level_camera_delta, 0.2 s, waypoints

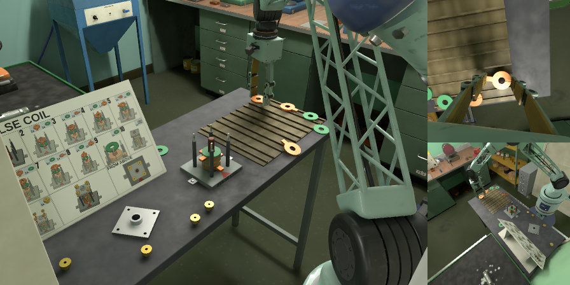R 186 641 1300, 0 100 0, -50 0 87, 74. Base. Camera 693, 0 55 83, 100 0 0

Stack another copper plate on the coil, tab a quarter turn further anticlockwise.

R466447425499502500490 B500500500
